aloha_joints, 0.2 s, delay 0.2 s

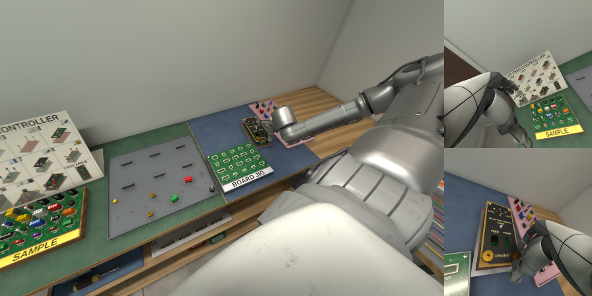R joints -4 99 -43 121 23 -55 121, 423 -615 57, 0 0 -100, 58 -82 0, 12, tips 16 30 122, 18 70 124, 7 48 70, -11 46 62. L joints 52 73 -16 126 73 -100 54, 579 344 417, 0 0 -100, -100 0 0, 104, tips 9 10 133, 25 -112 135, 6 -113 135, -11 -113 131. Torso joints 821. Base. Head -39 48. Camera 115 -51 638, 51 -42 -75, -63 -77 0
[0.909, 1.281, -0.284, 2.203, 1.278, -1.738, 0.940, 1.00, 0.009, 0.010, 0.133, 0.025, -0.112, 0.135, 0.006, -0.113, 0.135, -0.011, -0.113, 0.131, -0.070, 1.731, -0.759, 2.109, 0.403, -0.962, 2.105, 0.12, 0.016, 0.030, 0.122, 0.018, 0.070, 0.124, 0.007, 0.048, 0.070, -0.011, 0.046, 0.062, 0.821, 0.000, 0.000, 0.000, -0.686, 0.844]

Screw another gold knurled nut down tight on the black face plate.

[0.909, 1.281, -0.283, 2.204, 1.278, -1.738, 0.940, 1.00, 0.009, 0.010, 0.133, 0.025, -0.112, 0.135, 0.006, -0.113, 0.135, -0.011, -0.113, 0.131, -0.139, 1.788, -0.761, 2.063, 0.274, -0.729, 2.040, 0.13, 0.016, 0.030, 0.122, 0.017, 0.072, 0.124, 0.007, 0.047, 0.079, -0.011, 0.043, 0.070, 0.821, 0.000, 0.000, 0.000, -0.684, 0.844]
